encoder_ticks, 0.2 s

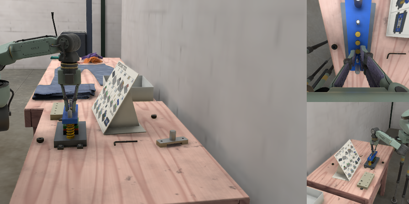R joints -84 108 59 128 -124 -101 61, 527 75 135, 0 0 -100, 92 -39 0, 12. Torso joints 603. Base. Camera 48 -1152 497, 56 79 -25, 82 -57 4
1087,3279,2720,3502,638,896,2743,12,603,0,0,2048

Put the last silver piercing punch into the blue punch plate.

1086,3275,2727,3508,644,902,2742,8,603,0,0,2048
